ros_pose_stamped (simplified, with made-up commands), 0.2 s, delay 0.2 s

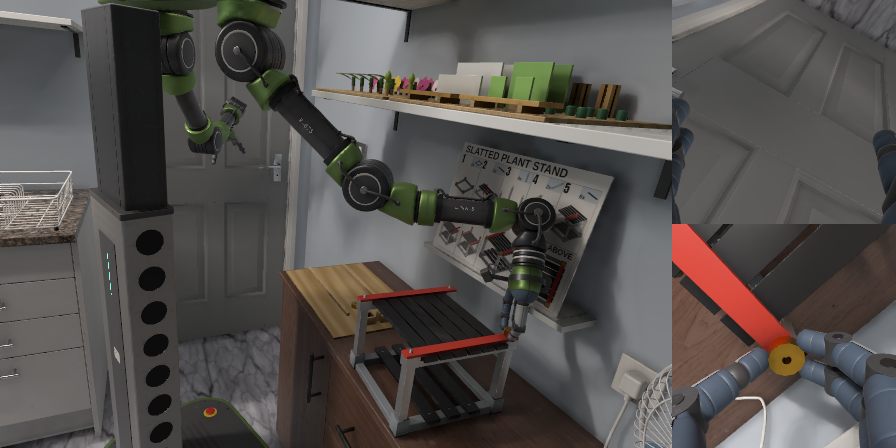R 382 -773 1009, 7 5 -100, 84 54 8, 19, tips 0 -19 144, 12 17 146, -12 18 146. L 532 684 1111, 33 34 -88, -94 6 -33, 126, tips 0 75 145, 12 -74 147, -12 -74 147. Base. Camera -440 -1066 1471, 66 68 -32, 73 -67 8
right_pose: {position: {x: 0.3824, y: -0.7731, z: 1.0094}, orientation: {x: 0.478, y: 0.877, z: 0.038, w: 0.019}}
right_gripper: {position: 0.0191}
right_thumb: {thumb_x: 0.0000, thumb_y: -0.0187, thumb_z: 0.1443}
right_index: {index_x: 0.0115, index_y: 0.0175, index_z: 0.1460}
right_middle: {middle_x: -0.0115, middle_y: 0.0175, middle_z: 0.1462}
left_pose: {position: {x: 0.5317, y: 0.6844, z: 1.1113}, orientation: {x: -0.684, y: 0.686, z: 0.004, w: 0.248}}
left_gripper: {position: 0.1261}
left_thumb: {thumb_x: 0.0000, thumb_y: 0.0752, thumb_z: 0.1454}
left_index: {index_x: 0.0115, index_y: -0.0741, index_z: 0.1465}
left_middle: {middle_x: -0.0115, middle_y: -0.0741, middle_z: 0.1465}
base: {forward: 0.0000, left: 0.0000, turn_left: 0.000}

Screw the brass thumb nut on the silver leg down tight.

right_pose: {position: {x: 0.3834, y: -0.7735, z: 1.0095}, orientation: {x: 0.235, y: 0.971, z: 0.042, w: 0.009}}
right_gripper: {position: 0.0273}
right_thumb: {thumb_x: 0.0000, thumb_y: -0.0229, thumb_z: 0.1443}
right_index: {index_x: 0.0115, index_y: 0.0222, index_z: 0.1461}
right_middle: {middle_x: -0.0115, middle_y: 0.0221, middle_z: 0.1462}
left_pose: {position: {x: 0.5315, y: 0.6845, z: 1.1112}, orientation: {x: -0.685, y: 0.686, z: 0.004, w: 0.248}}
base: {forward: -0.0001, left: 0.0000, turn_left: 0.000}
